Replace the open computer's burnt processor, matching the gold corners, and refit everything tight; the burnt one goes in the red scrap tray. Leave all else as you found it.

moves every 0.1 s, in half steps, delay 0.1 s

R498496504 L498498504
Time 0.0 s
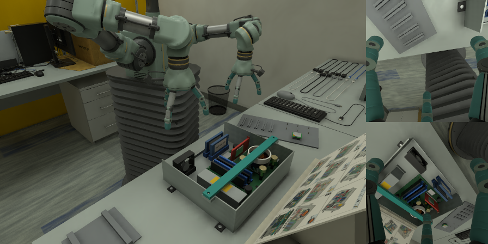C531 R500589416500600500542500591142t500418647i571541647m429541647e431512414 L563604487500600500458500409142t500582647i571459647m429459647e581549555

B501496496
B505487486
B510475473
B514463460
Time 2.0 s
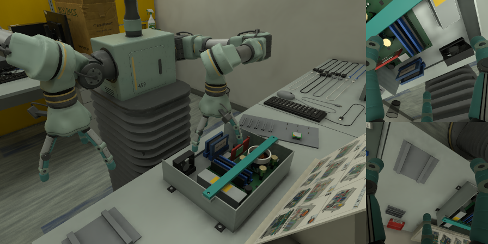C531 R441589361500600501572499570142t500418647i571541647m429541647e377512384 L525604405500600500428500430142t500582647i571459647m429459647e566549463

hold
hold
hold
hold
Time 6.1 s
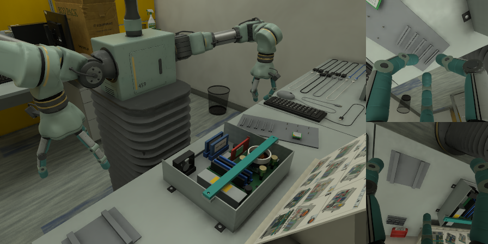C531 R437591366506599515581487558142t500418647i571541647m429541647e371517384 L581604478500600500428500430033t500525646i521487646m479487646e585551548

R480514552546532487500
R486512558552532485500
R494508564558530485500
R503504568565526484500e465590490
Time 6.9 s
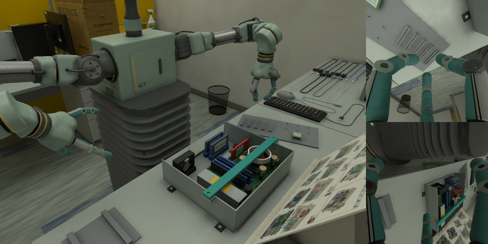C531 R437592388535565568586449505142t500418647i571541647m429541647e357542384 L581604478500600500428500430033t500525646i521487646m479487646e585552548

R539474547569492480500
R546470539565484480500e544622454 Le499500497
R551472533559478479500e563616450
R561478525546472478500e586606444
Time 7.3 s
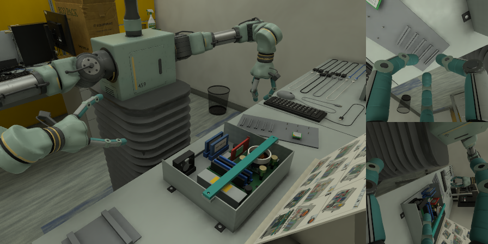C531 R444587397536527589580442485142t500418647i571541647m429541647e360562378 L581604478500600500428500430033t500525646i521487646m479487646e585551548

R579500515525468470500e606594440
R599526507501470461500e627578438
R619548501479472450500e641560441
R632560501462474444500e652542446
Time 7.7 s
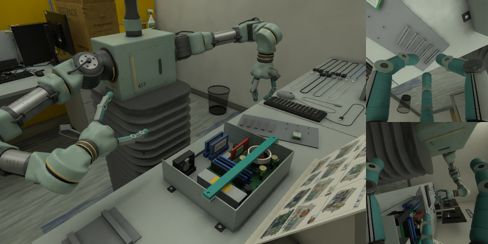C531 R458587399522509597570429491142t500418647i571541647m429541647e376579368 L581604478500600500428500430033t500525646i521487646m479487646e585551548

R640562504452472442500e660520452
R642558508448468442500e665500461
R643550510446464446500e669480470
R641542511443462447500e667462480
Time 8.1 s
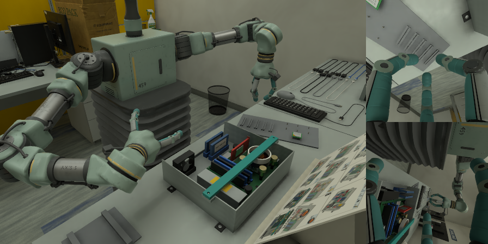C531 R482599399511530595540411523142t500418647i571541647m429541647e403584359 L581604478500600500428500430033t500525646i521487646m479487646e585551548

R636534511442460450500e662448490
R630526511440456454500e656438503
R623518507439454456500e649426513
R631520513441448452500t500507503e647432526
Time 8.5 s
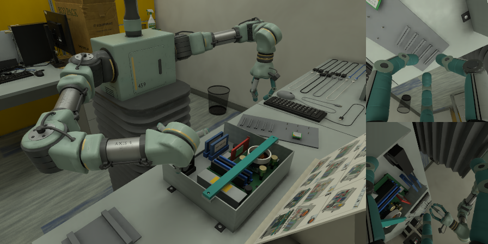C531 R502604398500560580510421560142t500410643i571541647m429541647e430575356 L580604477500600500428500430033t500525646i521487646m479487646e585551548

R635518515448442451500t500514507e637434534
R634506517452434453500t500525512
R627488521456426453500t500538519
R596486503454436467500t500511504
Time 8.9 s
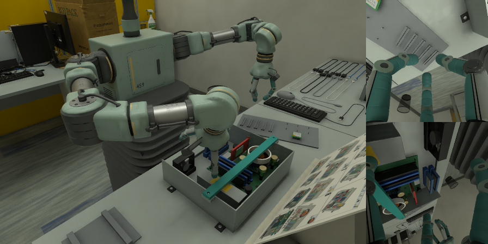C531 R524608398495585552476449582142t500417647i571541647m429541647e454560361 L581604477500600501428500430033t500525646i521487646m479487646e585552548

R569474486454448471500t500498499
R554468479456456477500t500493498
R548468478459464483500t500495498
R548468483461468488500
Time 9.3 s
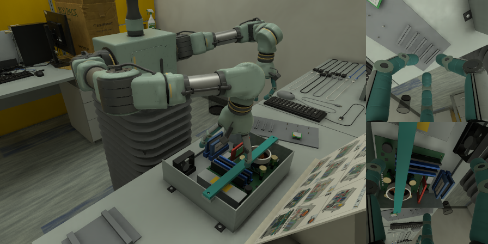C531 R538604395496597525445477580142t500420647i571541647m429541647e469549370 L581604478500600500428500430033t500525646i521487646m479487646e585551548

R545470488467474491500
R536474490472480493500
R523478493478484494500
R512482494485490495500
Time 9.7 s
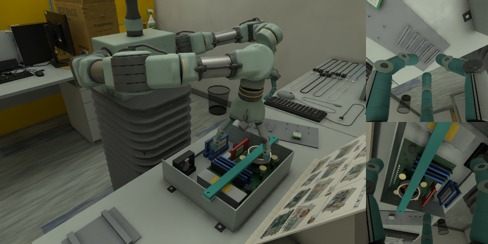C531 R545600392499600506433495574142t500418646i571541647m429541647e475541377 L581604478500600500428500430033t500525646i521487646m479487646e585551548

R504488495490494498500
hold
hold
hold
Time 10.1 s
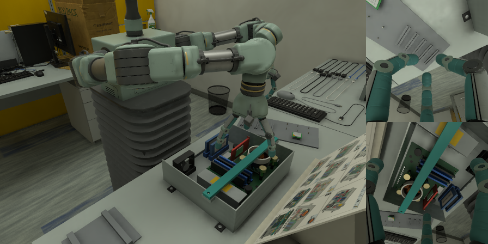C531 R547598391500600500430500571142t500418646i571541647m429541647e477538379 L581604478500600500428500430033t500525646i521487646m479487646e585551548

hold
hold
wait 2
R494496499
R493496501
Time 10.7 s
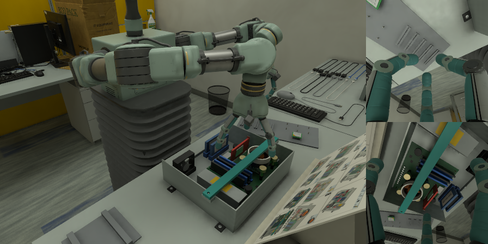C531 R547598391500600500430500571142t500418646i571541647m429541647e477538379 L581604478500600500428500430033t500525646i521487646m479487646e585551548

hold
hold
hold
R498512504504500502500t500502500i499499500m501499500
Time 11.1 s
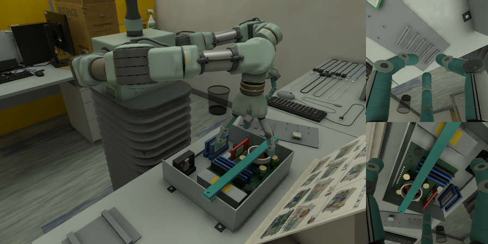C531 R546598391500600500430500571142t500418646i571541647m429541647e477538379 L581604478500600500428500430033t500525646i521487646m479487646e585551548

R501530507506500505500t500511500i491495500m509495500
R506552512509500509500t500513500i490494500m510494500
R508562515509500509500t500511500i491495500m509495500
R507558514509500509500t500507500i491495499m509495499
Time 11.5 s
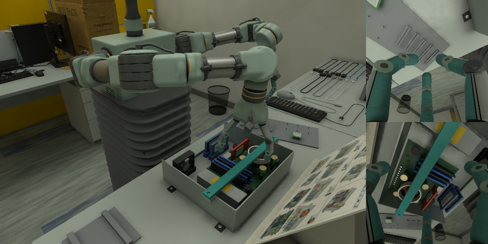C531 R547604393496600504430495571126t500430647i562536647m438536647e479541379 L581604478500600500428500430033t500525646i521487646m479487646e585551548

R506544512506500505500t500505500i491495500m509495500
R502526505t500505500i491495500m509495500
R498510504502500501500t500506500i490494500m510494500
Rt500507500i490494500m510494500
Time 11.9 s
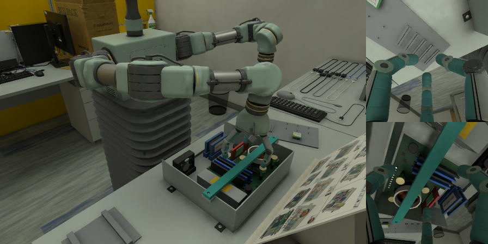C531 R549612394493599507430490571106t500437647i552530647m448530647e482547381 L581604478500600500428500430033t500525646i521487646m479487646e585551548

Rt500507500i490494500m510494500
Rt500508500i496498500m504498500
Rt500508500i496498500m504498500
Rt500508500
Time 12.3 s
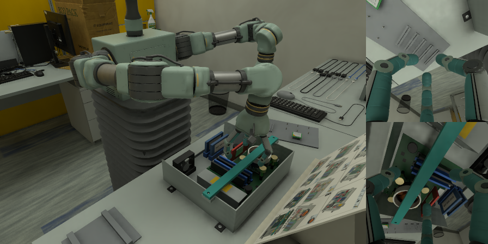C531 R549612395493599508430489571086t500446647i543525647m457525647e483548381 L581604478500600500428500430033t500525646i521487646m479487646e585551548

Rt500501500i493496499m507496499
Rt500514498i478487495m522487495 L496496498
Rt500504499i495497499m505497499
Rt500501500i506503501m494503501
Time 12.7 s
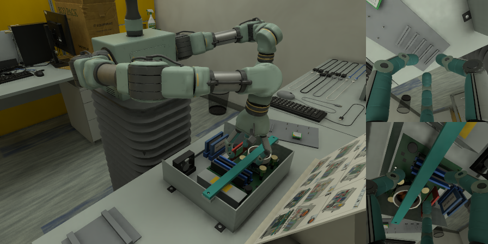C531 R549612395493599508430489571060t500456646i530517645m470517645e483548381 L581604478500600500428500430033t500525646i521487646m479487646e585551548

hold
hold
Ri503502500m497502500
R496508500
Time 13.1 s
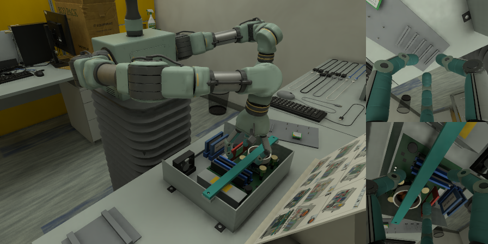C531 R549612395493599508430489571077t500453647i540523647m460523647e483548381 L581604478500600500428500430033t500525646i521487646m479487646e585551548

R496526498
R495542497500498500500
R495546497
R494536499
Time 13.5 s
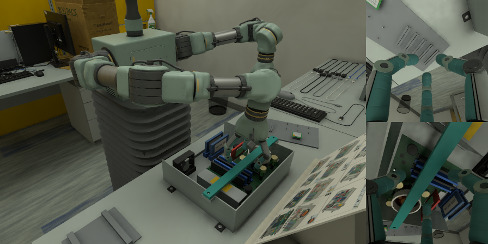C531 R548617394492599508430489571078t500453647i541523647m459523647e483550381 L581604478500600500428500430033t500525646i521487646m479487646e585551548

R496518500
hold
hold
R497498501
hold
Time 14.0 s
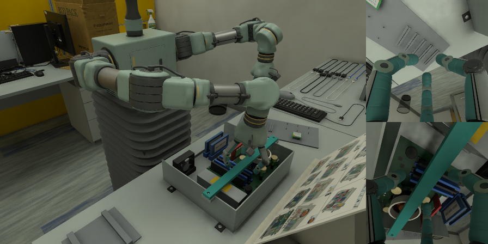C531 R548620394492599507430489570078t500453647i541523647m459523647e483553380 L581604478500600500428500430033t500525646i521487646m479487646e585551548

hold
Rt500511500i490495500m510495500
Rt500518503i489494503m511494503
Rt500514505i491495504m509495504
Rt500515503i491494503m509494503
Rt500521498i488493501m512493501
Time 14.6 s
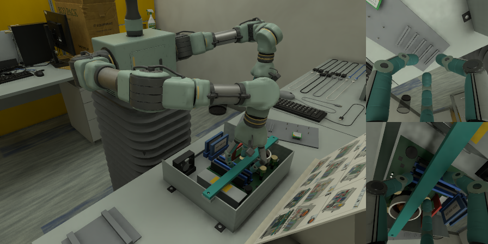C531 R548621394492599507430489570058t500465648i533519648m467519648e483553380 L581604478500600500428500430033t500525646i521487646m479487646e585551548

Rt500522495i486492499m514492499
Rt500519495i486492498m514492498
Rt500526491i486490497m515490497
Rt500527490i486488497m514488497
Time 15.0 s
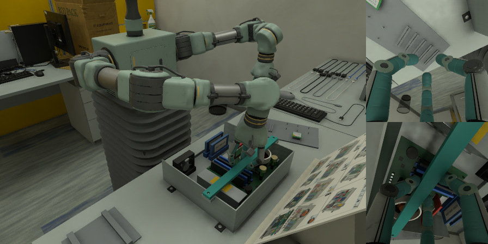C531 R549621394493599507430490570036t500479650i523516651m477516651e483553380 L581604478500600500428500430033t500525646i521487646m479487646e585551548

Rt500530486i488487496m512488496
Rt500535480i489487496m510487496
Rt500535480i490487496
Rt500534481m509487496
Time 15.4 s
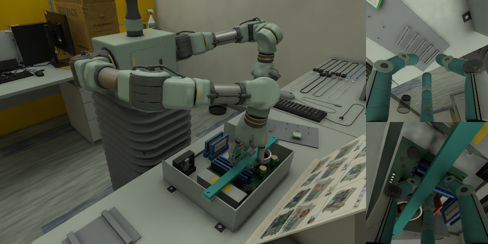C531 R549620394493600507430490570034t500481651i522517652m478517652e483553380 L581604478500600500428500430033t500525646i521487646m479487646e585551548

R490496506 L495496502
R490480506
R490462506
R489444508
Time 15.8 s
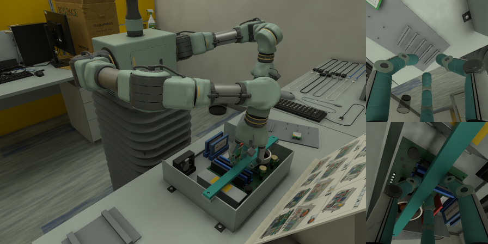C531 R549620393493599507430490570034t500481652i522518653m478518653e483553380 L581604478500600500428500430033t500525646i521487646m479487646e585551548

R485438513
R469460527
R448484549
R425504570
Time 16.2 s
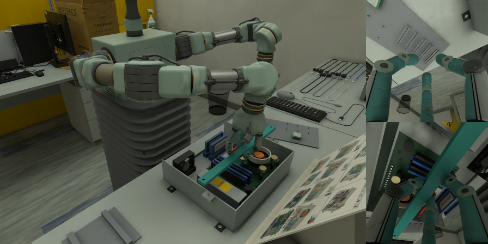C531 R546611397493599507430490570034t500485650i522521653m478521653e481547380 L580604478500600500428500430033t500525646i521487646m479487646e585551548

R411510584
R408518587
R418526579
R443536555
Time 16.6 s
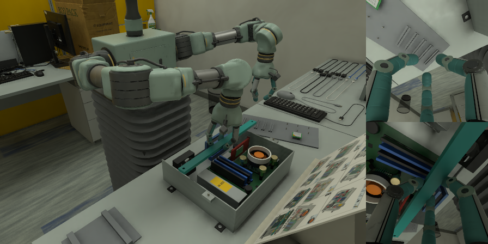C531 R531614411493600507430490570034t500485650i522521653m478521653e474548374 L581604478500600500428500430033t500525646i521487646m479487646e585551548

R468540529
R487530509
hold
hold
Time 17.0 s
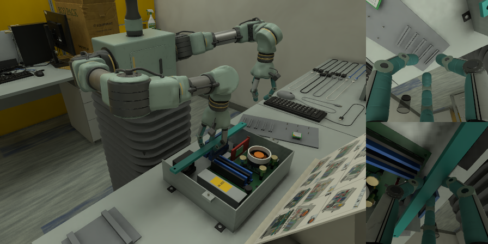C531 R526620416493599507430490570034t500485650i522521653m478521653e473552372 L581604478500600500428500430033t500525646i521487646m479487646e585551548

hold
R497496501
hold
hold
hold
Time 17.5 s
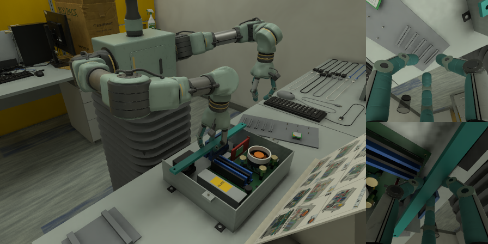C531 R526620416492599507430489570034t500485650i522521653m478521653e473553372 L581604478500600500428500430033t500525646i521487646m479487646e585551548

R500496500
hold
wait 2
Rt500505497i492487497m507487497
Rt500502499i497495499m502496499
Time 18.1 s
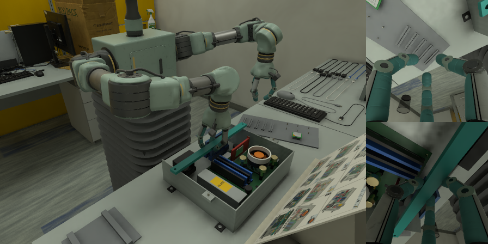C531 R527620416492599507430489570035t500485650i522521653m478521653e473553372 L581604478500600500428500430033t500525646i521487646m479487646e585551548

Rt500500499i501501500m499501500
Rt500501499i502503500m498503500
Rt500500499i503503500m497503500
Rt500498499i504502499m496502499
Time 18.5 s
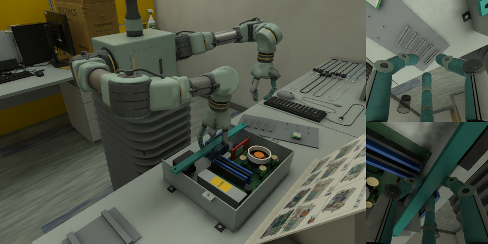C531 R527620416492599507430489570039t500482651i523523653m476522653e473553372 L581604478500600500428500430033t500525646i521487646m479487646e585551548

Rt500491496i504497496m496498496
Rt500486496i507497495m493498495
Rt500482497i511500495m488500495
Rt500479499i516505497m483505497
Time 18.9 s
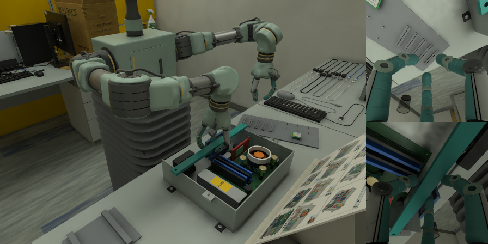C531 R527620416492599507430489570046t500474647i527521650m473521649e473553372 L581604478500600500428500430033t500525646i521487646m479487646e585551548

Rt500479500i518508499m482508499
Ri512505499m489505499
Ri505502500m496502500
Rm500499500
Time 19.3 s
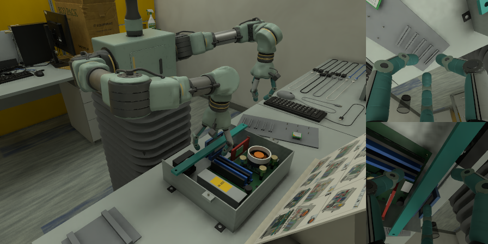C531 R527620416492599507430489570088t500449647i545527647m454527647e473553372 L581604478500600500428500430033t500525646i521487646m479487646e585551548

Ri500499500
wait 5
R497496501
R502484501501496498500
R509472500499492497500
R526468497499484497500
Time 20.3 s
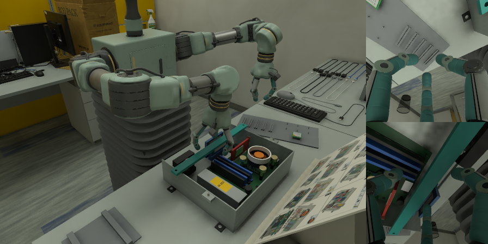C531 R527619416493599508429490570088t500448647i545526647m455526647e473552373 L581604478500600500428500430033t500525646i521487646m479487646e585551548

R543472494500474496500
R564482491498462495500
R577488488497454492500
R586494487497448492500
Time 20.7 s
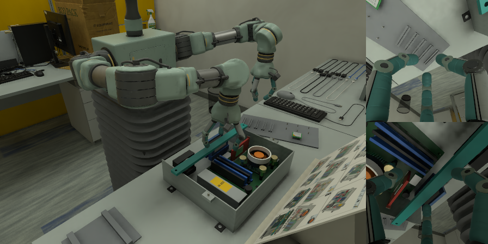C531 R536615415494600506418492557088t500448647i545526647m455526647e477548376 L581604478500600500428500430033t500525646i521487646m479487646e585551548

R590494487497446492500
R593496486497446492500
R590498487495446491500
R581510488495450491500
